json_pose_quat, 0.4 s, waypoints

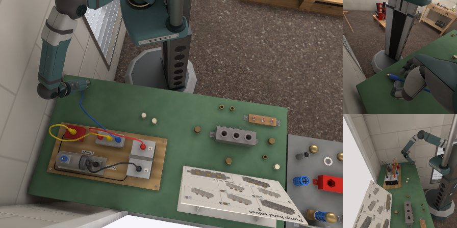R 439 261 23, 22 -36 -91, -97 -7 -21, 13, tips 17 27 107, 17 67 108, 6 44 75. Base. Camera 127 849 1174, -7 -29 -96, -97 23 1
{"arm": {"position": [0.439, 0.261, 0.023], "rotation": [0.052, 0.703, -0.678, 0.208], "gripper": 0.013, "thumb": [0.017, 0.027, 0.107], "index": [0.017, 0.067, 0.108], "middle": [0.006, 0.044, 0.075]}, "base": [0.000, 0.000, 0.000]}

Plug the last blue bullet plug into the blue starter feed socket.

{"arm": {"position": [0.438, 0.249, 0.003], "rotation": [0.052, 0.706, -0.676, 0.203], "gripper": 0.014, "thumb": [0.017, 0.026, 0.107]}}
